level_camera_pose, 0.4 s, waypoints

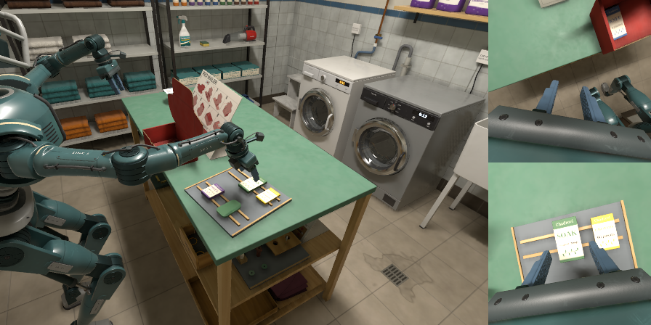R 42 608 813, 31 91 27, 65 0 -76, 68. L -554 477 1244, 28 96 1, -3 2 -100, 40. Base. Camera 697, 2 57 82, 100 -4 0
R510652453531591527565500424068 L362619561528596501497502400040 B500500500

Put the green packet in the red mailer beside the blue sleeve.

R514665458531591527565500424080
